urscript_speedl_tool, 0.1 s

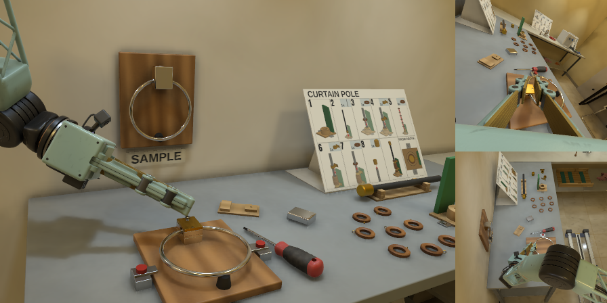R -72 294 650, 91 42 -5, 10 -32 -94, 19. Camera 383, 2 28 96, 100 -6 0

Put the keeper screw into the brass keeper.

speedl(in_tool([0.010, 0.000, 0.002, 0.08, -0.93, -0.61]), a=5)
rq_move(228)
